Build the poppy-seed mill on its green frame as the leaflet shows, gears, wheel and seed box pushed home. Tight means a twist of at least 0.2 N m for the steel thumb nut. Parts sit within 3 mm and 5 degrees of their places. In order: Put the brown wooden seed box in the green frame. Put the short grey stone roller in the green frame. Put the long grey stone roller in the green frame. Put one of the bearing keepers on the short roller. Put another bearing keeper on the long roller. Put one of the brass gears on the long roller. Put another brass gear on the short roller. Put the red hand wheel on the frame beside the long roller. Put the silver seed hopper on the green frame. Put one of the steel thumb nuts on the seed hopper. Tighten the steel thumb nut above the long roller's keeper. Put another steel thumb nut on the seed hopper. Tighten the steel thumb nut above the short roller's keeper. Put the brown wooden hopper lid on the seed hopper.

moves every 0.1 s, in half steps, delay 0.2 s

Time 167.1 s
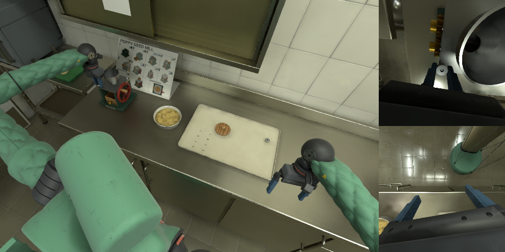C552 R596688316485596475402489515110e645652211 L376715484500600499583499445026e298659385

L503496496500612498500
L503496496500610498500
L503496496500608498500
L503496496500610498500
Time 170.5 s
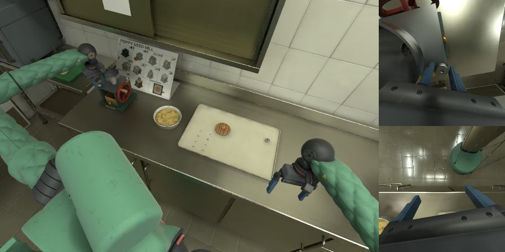C552 R596688316485596475402489515110e645652211 L376715484500600499442500419035e298658385

L501496496500392500500
L500494498500392500500
L500496498500390500500
L500496498500390500500
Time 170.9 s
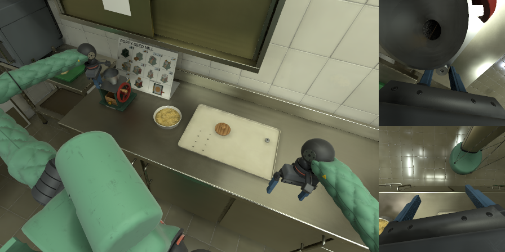C552 R596688316485596475402489515110e645652211 L376715484501600499519499402035e298658385

L501496496500392500500
L501496496500392502500
L501496496500392502500
L500496498500392500500
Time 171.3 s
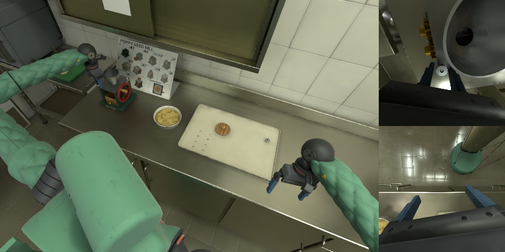C552 R596688316485596475402489515110e645652211 L376715484500600499584499446035e298659385

L501496496500394500500
L501496496500390500500
L501496496500392500500
L498496498500392500500
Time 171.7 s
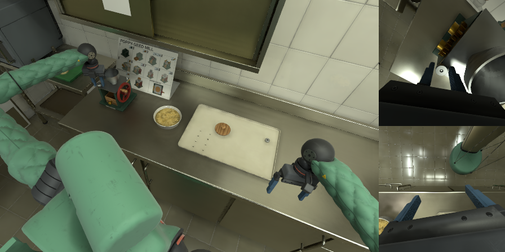C552 R596688316485596475402489515110e645652211 L377715484501600499597500523035e298658385

L498496498500392500500
L501496496500392502500
L501496496500392502500
L501496496500392500500
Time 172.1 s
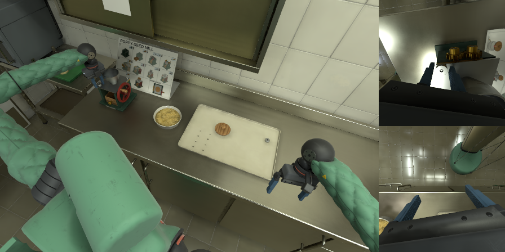C552 R596688316485596475402489515110e645652211 L376715484500600500551500586035e298658385

L501496496500392500500
L501496496500392500500
L501498496500406500500
L500496498500444500500
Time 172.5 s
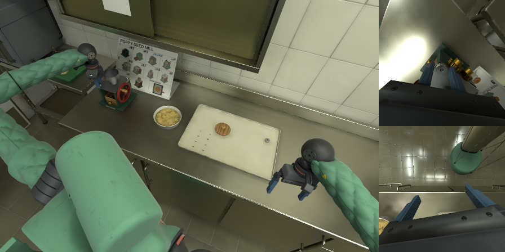C552 R596688316485596475402489515110e645652211 L377715484500600500473500596035e298658385

L500496498
hold
hold
L501496496500546500465
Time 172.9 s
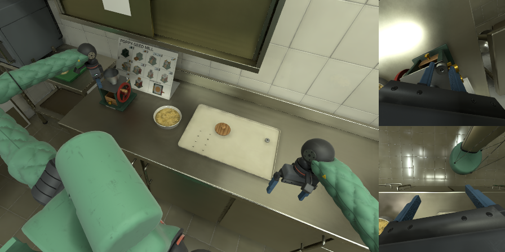C552 R596688316485596475402489515110e645652211 L377715484500600500450500587035e298659385

L501496496500590500500
L499496496500608500500
L498496498500606500500
L498496498500608498500
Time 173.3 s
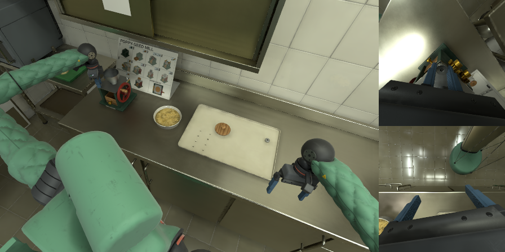C552 R596688316485596475402489515110e645652211 L377715484500600499501501600025e298659385

L498496498500610498500
L498496498502610500500
L500496500502608500500
L500496500502608500500
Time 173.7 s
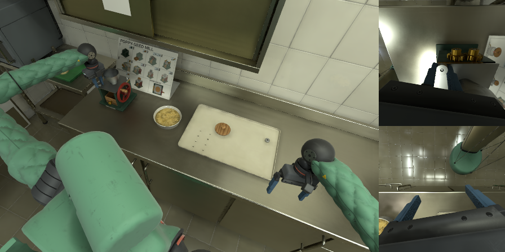C552 R596688316485596475402489515110e645652211 L377715484500600499573500568025e298658385

L500496500502610498500
L500496500502610498500
L500496500502608498500
L500496500502610498500
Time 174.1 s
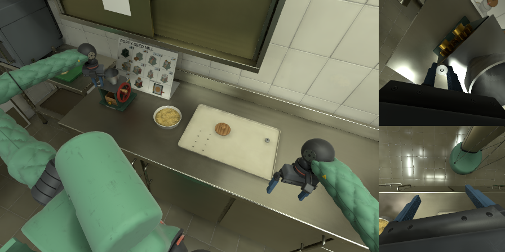C552 R596688316485596475402489515110e645652211 L376715484500600499600500495025e298659385

L502496500502610498500
L502496500500610498500
L502496498500610498500
L502496498500608498500
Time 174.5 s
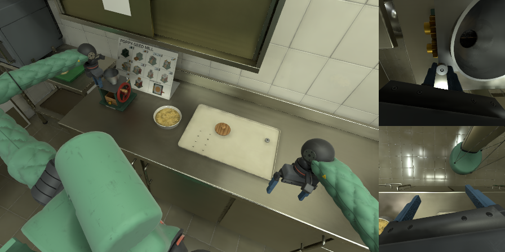C552 R596688316485596475402489515110e645652211 L376715484500600499572500431025e298659385

L502496498500608498500
L502496498500610498500
L502496498500608498500
L503496496500610498500
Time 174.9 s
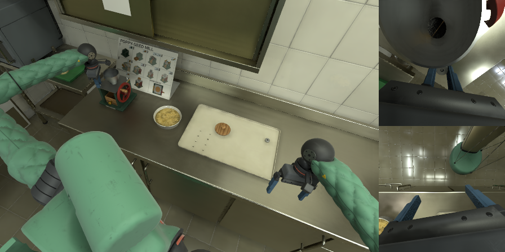C552 R596688316485596475402489515110e645652211 L376715484499600500491499400025e298659385

L503496496500610498500
L503496496500610498500
L503494496500608498500
L503494496500610498500
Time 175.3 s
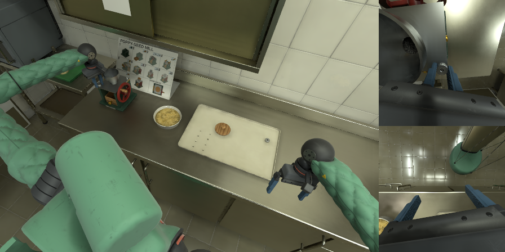C552 R596688316485596475402489515110e645652211 L376715484500600500421500438025e298658385

L503494496500610498500
L503494496500602498500
L503494496500596498500
L501494496500572500500
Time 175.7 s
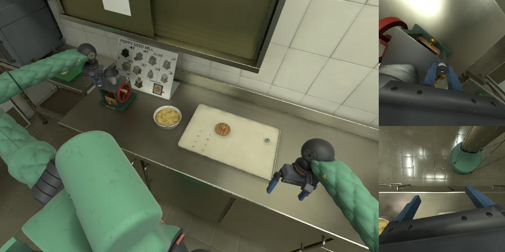C552 R596688316485596475402489515110e645652211 L376715484500600500400500504025e298658385

L501494496500540500500
L501496496500484500500
hold
hold
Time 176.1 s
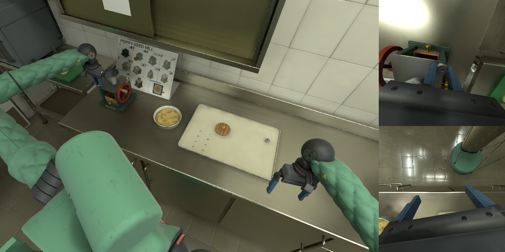C552 R596688316485596475402489515110e645652211 L376715484500600500407500538025e298658385

hold
hold
L501496496500498500511
hold
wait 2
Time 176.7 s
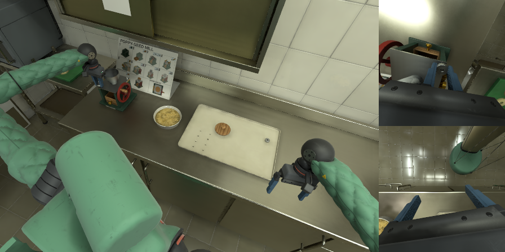C552 R596688316485596475402489515110e645652211 L376715484500600500406500534026e298658385

L498494498
L499486496
L495472493
L488456488
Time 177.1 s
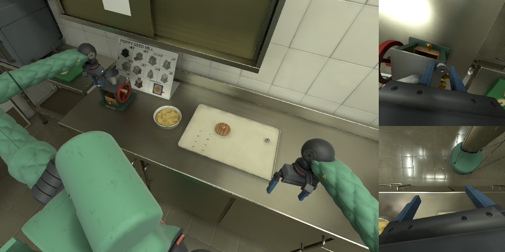C552 R596688316485596475402489515110e645652211 L376714484500600499406500533036e298658385

L490448472500498500500
L505452446500494500500
L525466423500488500500
L544482406500482500500
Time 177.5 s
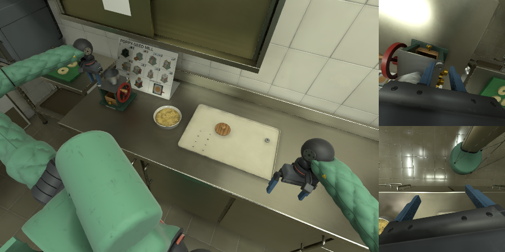C552 R596688316485596475402489515110e645652211 L375706479500600500405500531036e295648380

L561496398500478500500
L577504397500476498500
L592510407500472498509
L604512422498470498500
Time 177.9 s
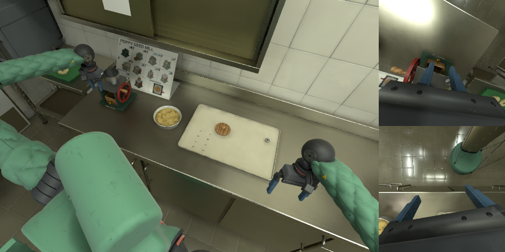C552 R596688316485596475402489515110e645652211 L387704458500600500401500516036e294637374

L609514437498470498500
L601512453498472500500
L589510464500474500500
L591508466500476500500e570666580
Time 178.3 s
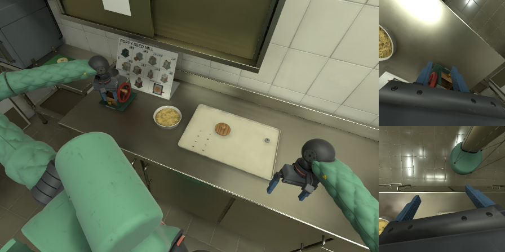C552 R597688316485596475402489515110e645652211 L409707445500600500400500495045e298658385

L592506470500476500500e583650578
L598508469500476500500e600640581
L604512472500474500500e609628576
L614512474500470500500
